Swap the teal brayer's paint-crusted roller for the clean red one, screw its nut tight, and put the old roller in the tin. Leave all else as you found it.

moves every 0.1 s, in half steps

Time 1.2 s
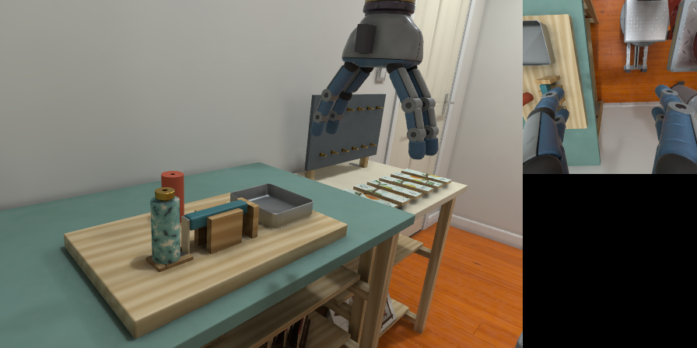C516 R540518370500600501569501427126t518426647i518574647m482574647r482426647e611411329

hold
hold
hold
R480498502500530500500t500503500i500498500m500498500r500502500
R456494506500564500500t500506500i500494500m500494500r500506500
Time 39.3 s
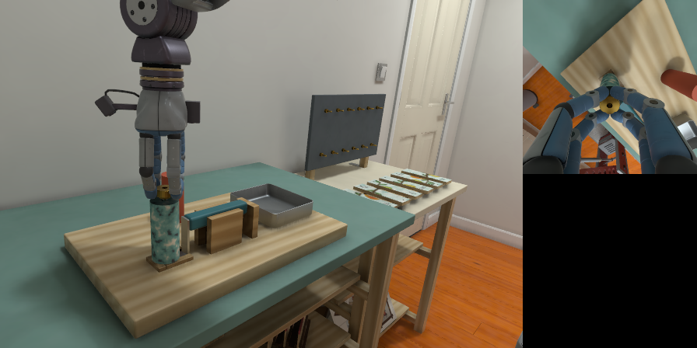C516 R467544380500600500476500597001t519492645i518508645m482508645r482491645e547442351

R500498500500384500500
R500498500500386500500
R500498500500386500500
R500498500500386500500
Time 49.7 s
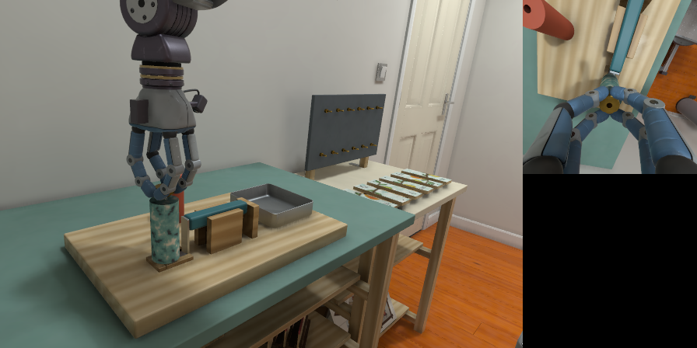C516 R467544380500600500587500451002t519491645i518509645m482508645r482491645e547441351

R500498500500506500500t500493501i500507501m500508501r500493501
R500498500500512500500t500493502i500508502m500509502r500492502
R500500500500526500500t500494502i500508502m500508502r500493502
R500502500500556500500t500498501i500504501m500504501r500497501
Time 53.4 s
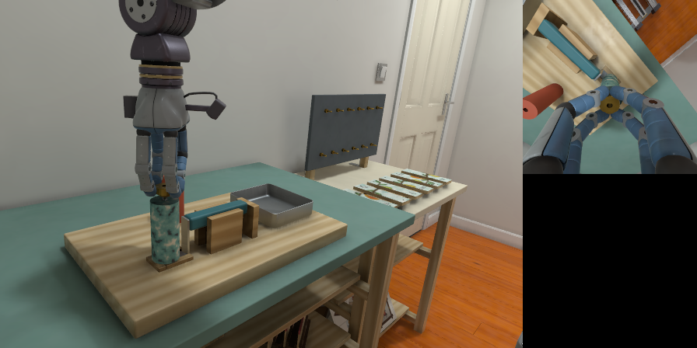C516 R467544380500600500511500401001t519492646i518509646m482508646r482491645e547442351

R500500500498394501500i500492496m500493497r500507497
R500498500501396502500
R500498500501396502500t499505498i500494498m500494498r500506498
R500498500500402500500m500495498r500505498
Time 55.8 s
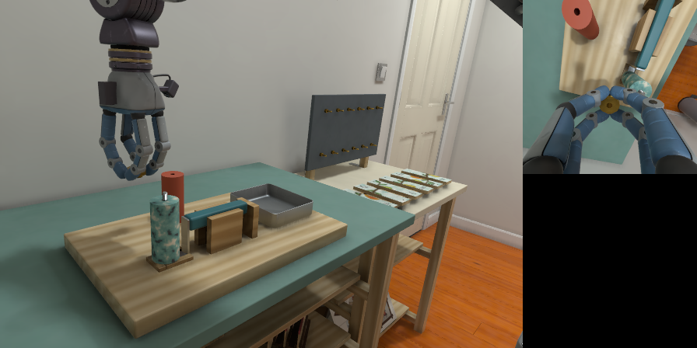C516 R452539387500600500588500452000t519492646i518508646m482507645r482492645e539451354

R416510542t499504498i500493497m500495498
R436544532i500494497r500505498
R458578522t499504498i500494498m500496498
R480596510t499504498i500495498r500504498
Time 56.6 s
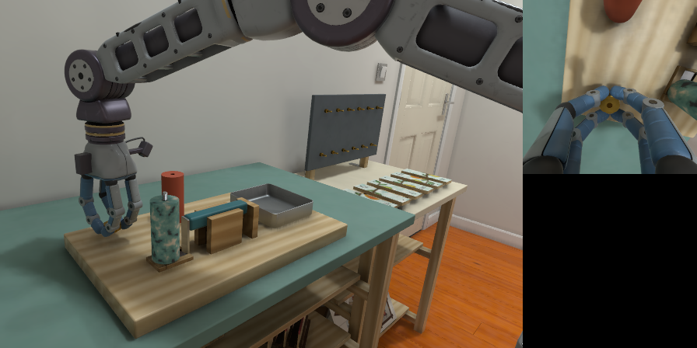C516 R440569394500600500587500450000t519492646i518508646m482508646r482492645e524479361

R502542499i500492497m500493497r500506498
R500520500t500504498i500494497m500495498r500505498
R500506500i500495498r500504498
Ri500493498r500505498
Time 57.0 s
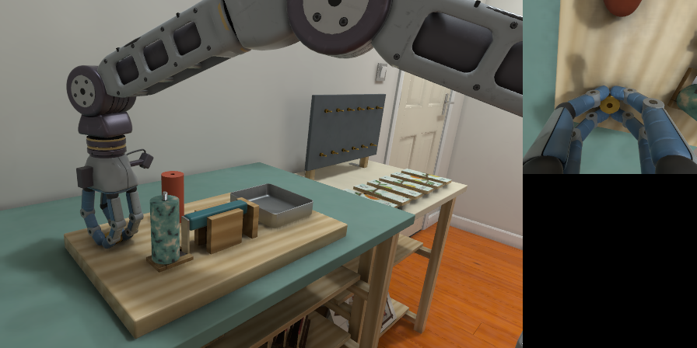C516 R440573394500600500587500450001t519492646i518509646m482508646r482491646e523481361

Rt499505498i500491496m500492496r500507497
Ri500493497m500494497r500506497
Rt499498500i500500499m500501499r500499499
Rt499486501i500513501m500514501r500487501
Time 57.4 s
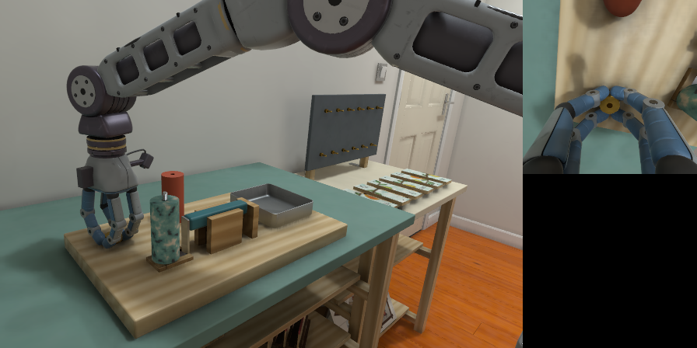C516 R440573394500600500587500450002t519491646i518509646m482509645r482490645e523481361

Rt499477501i500522501m500522501r500478501
Rt500477501i500523501m500523501r500478501
Rt500482500i500520500m500514500r500487500
Ri500514500r500492501
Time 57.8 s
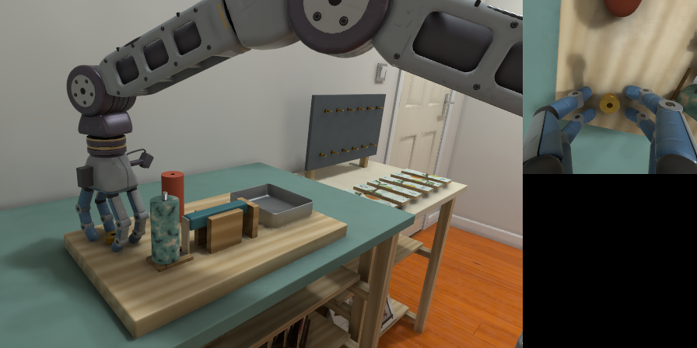C516 R440573394500600500587500450051t519465646i518532646m482531646r482470646e523481361

Rt500499500i500510500m500504501
Rt500504501m500501501
Rt500504500i500501500r500495500
Ri500495500r500496500
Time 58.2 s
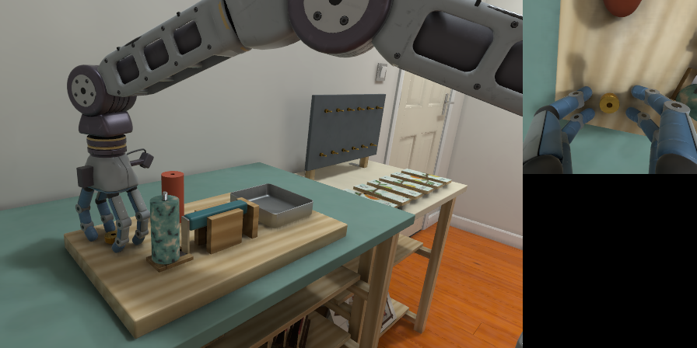C516 R440573394500600500587500450055t518468647i518538646m482532647r482467646e523481361

Rt500501500i500493501
Ri500494500m500499500r500498501
Ri500497500r500499501
R498498501i500497500r500500501
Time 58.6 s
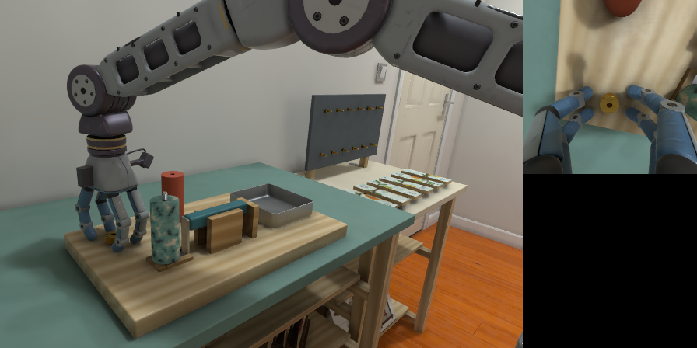C516 R440573394500600500587500450048t518468647i518533647m482532647r482466647e523481361

R500484500
R500462500i500499500r500501500
R500430500r500502500
R498408501500506500500r500502499
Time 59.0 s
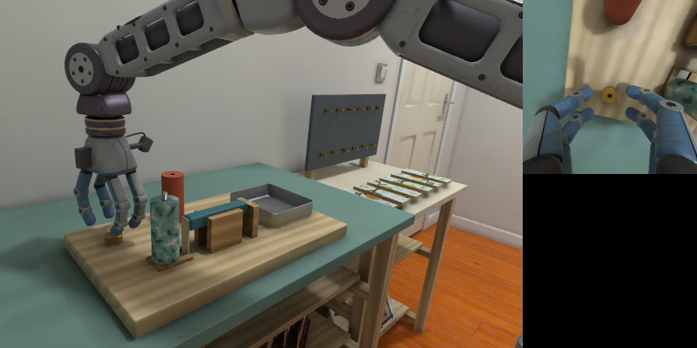C516 R440562394500600500587500450047t518468647i518531647m482532647r482467647e525478361

R500398500500526500500
R505406496499550498500
R525412487499574498500
R549424476500590500500
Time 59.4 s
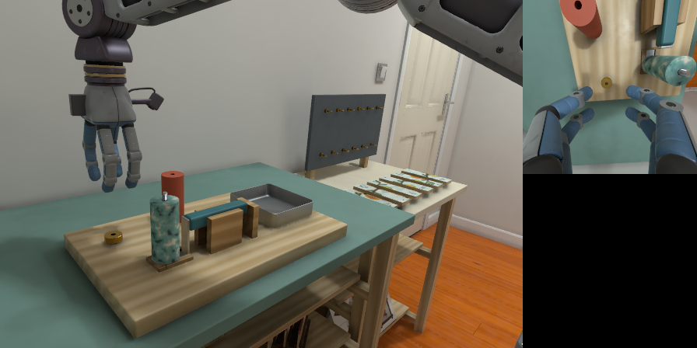C516 R443543392500600500559500419047t518468647i518531647m482532647r482468646e529468359

R569452466500590500500
R578486460499582498500
R580504459499578498500
R575506463499572498500
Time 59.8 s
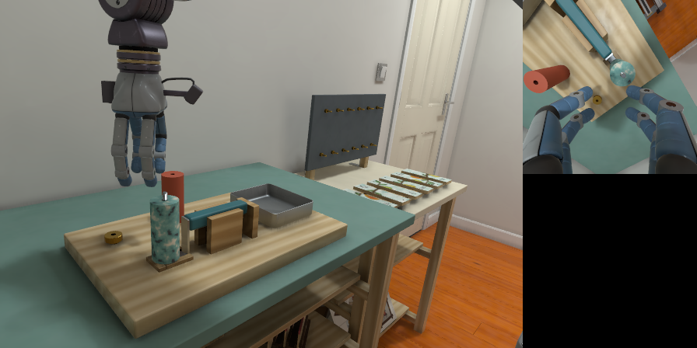C516 R460540384499600500502500400047t518468647i518531647m482532647r482468646e541448353

R560506469499556498500
R542504478499536498500
R522502490500518500500
hold
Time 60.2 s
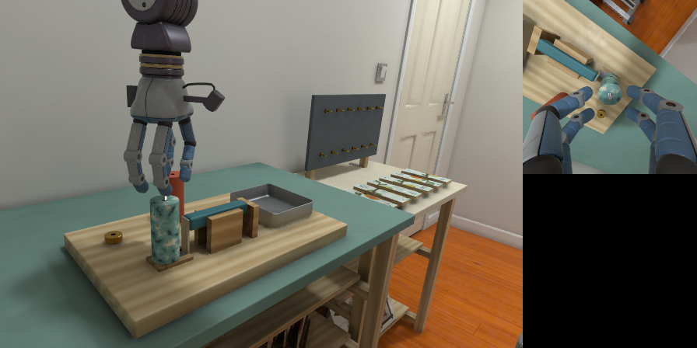C516 R467540380500600500479500402047t518468647i518531647m482532647r482468646e548440350

hold
hold
hold
R500510500t500504500i500497500m500496500r500503500
R500522500t500505500i500495500m500495500r500505500
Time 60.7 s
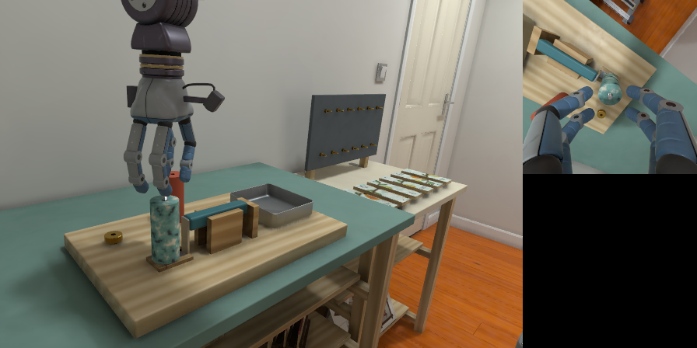C516 R467541380500600500479500402046t518469647i518531647m482531647r482468646e548440350

R498532501t500505500i500495500m500495500
R498534501t500505500i500495500m500495500r500505500
R500534500t500505500i500495500m500495500r500504500
R502530499t500505500i500495500m500495500r500504500
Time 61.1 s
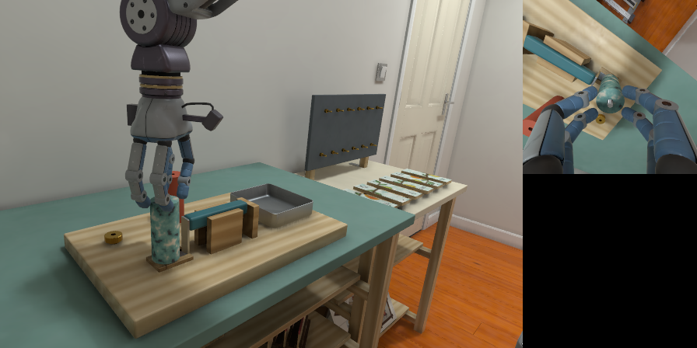C516 R467548380500600500479500402033t518476647i518525647m482525647r482474646e546443351

R500522500t500505500i500495500m500495500r500504500
R500514500t500505500i500495500m500495500r500504500
R500508500t500505500i500498500m500495500r500504500
Rt500500499i500501500m500500499r500504500
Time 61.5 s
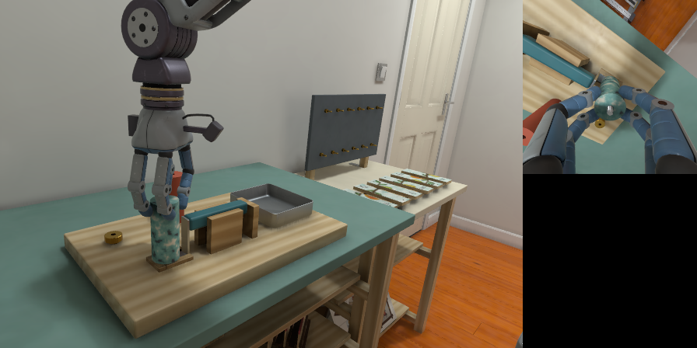C516 R467551380500600500480500402024t518481647i518521647m482520647r482479646e545444351

Rt500499500r500504501
Rr500501500
Rt500512496i500484495m500484495r500513495
R500498500t500522490i500470486m500470487r500528486
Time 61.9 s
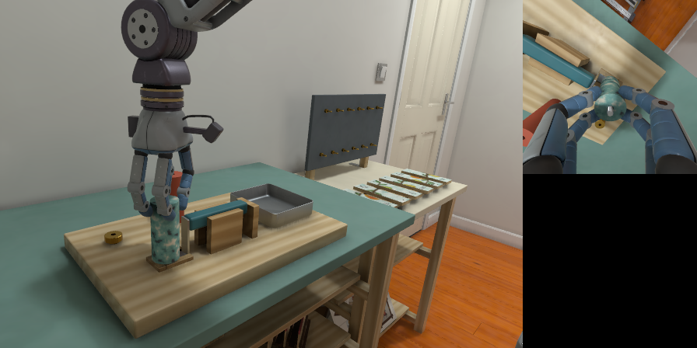C516 R467551380500600500480500402021t519482646i518519646m482519645r482482646e544444351

R500484500t500522490i500469486m500469486r500529486
R500464500t499520491i500473488m500473488r500526488
R500442500m500473488
R498428501t499521490i500471486m500471486r500528486
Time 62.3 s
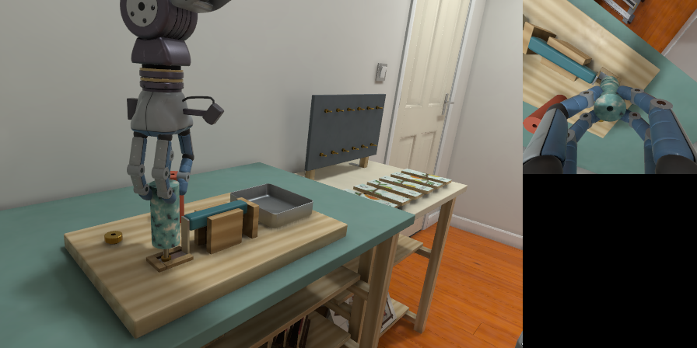C516 R467543380500600500479500402019t519483646i518518646m482517645r482483645e547442351

R498420501t499524488i500468483m500467483r500532483
R500422500t499527486i500465480m500464480r500535480
R500424500
R498430501
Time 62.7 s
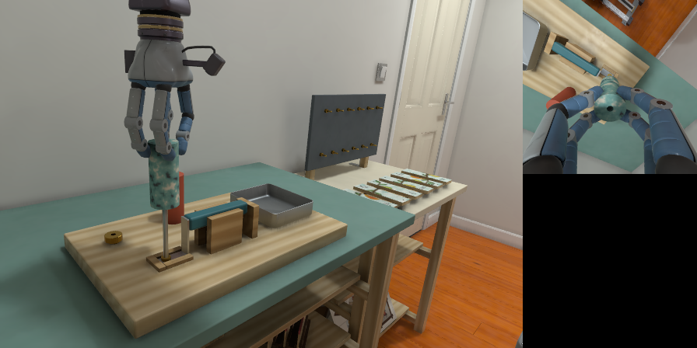C516 R467527380500600500479500402018t519484646i518518645m482517645r482483645e551437349

R498444501t499526487
R500460500
R500478500
hold
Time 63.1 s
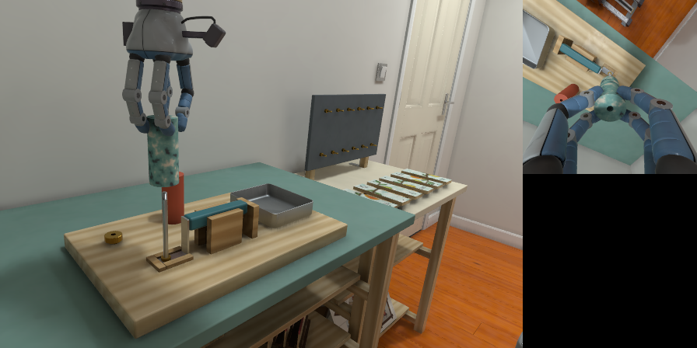C516 R467519380500600500479500402018t519484646i518518645m482517645r482483645e553436348

hold
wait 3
R507498519
R516498541
R524498570
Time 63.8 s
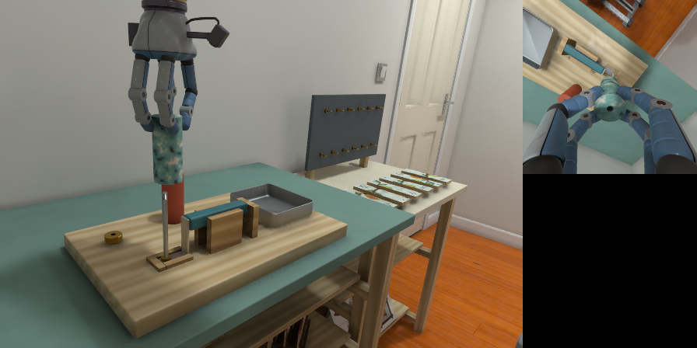C516 R468519384500600500479500402018t519484646i518518645m482517645r482483645e554436350

R531500589
R538500606
R539500612i501464480m501464479r501534481
R540500613
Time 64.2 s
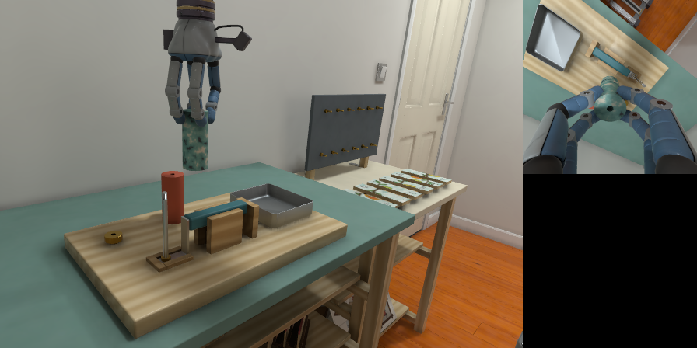C516 R476519405500600500479500402018t519484646i518518645m482517645r482483645e556437360

R539504612
R537520602
R530542585
R518562551
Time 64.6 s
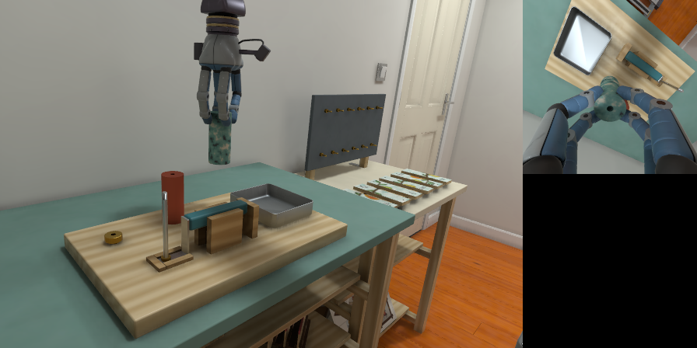C516 R483524426500600500479500402018t519484646i518518645m482517645r482483645e557442371

R507578519
R502586499
R501584498
R499578498
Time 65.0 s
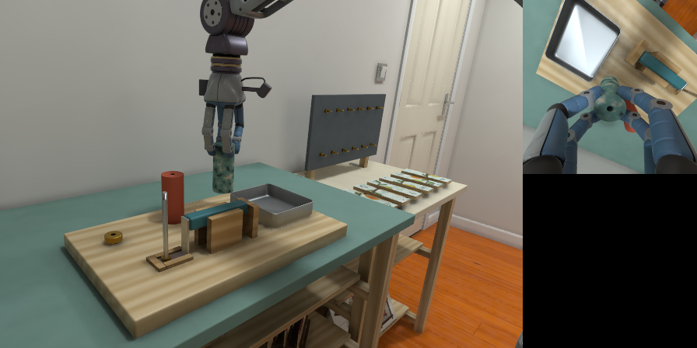C516 R484541428500600500480500402018t519484646i518518645m482517645r482483645e554447374

R500572500
R500556500
R500538500
R499518498
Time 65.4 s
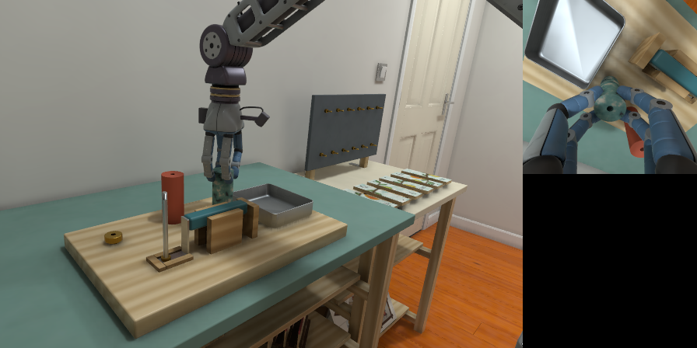C516 R484553429500600500479500402018t519484646i518518645m482517645r482483645e551451376

Ri501465480m501463479r501534481
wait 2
Rt499514494i501481492m501480491r501519492
Rt500501500i500499500m500499500r500501500
Rt500499500i500501500m500501500r500499500
hold
Rt500500499
Rt500500499i500501500m500501500r500500499
Rt500495500i500504500m500505500r500496500
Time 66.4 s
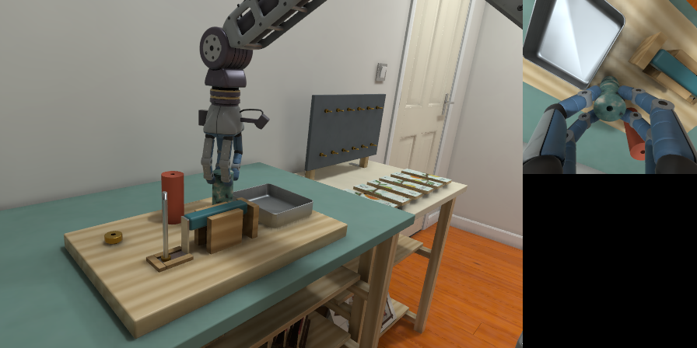C516 R484554428500600500479500402023t520481646i518520646m482519645r482480646e551451376

Rt499490501i500510501m500511501r500490501
Rt499485501i500515501m500515501r500486501
Rt499491501i500509501m500509501r500490501
Rt499497500i500504500r500496500
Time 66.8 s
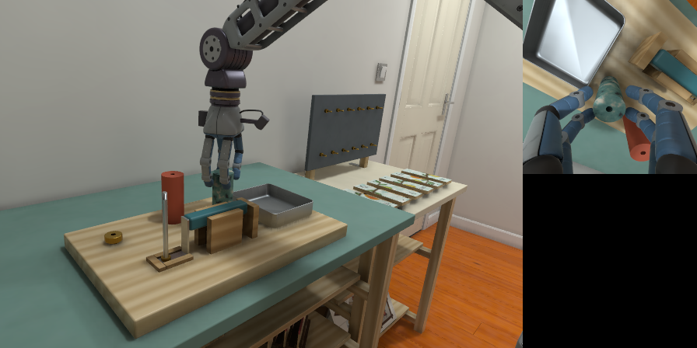C516 R484554428500600500479500402049t519467647i518532647m482532646r482469646e551451376

hold
Rt500501500
hold
R500490500
R500474500
R496454499
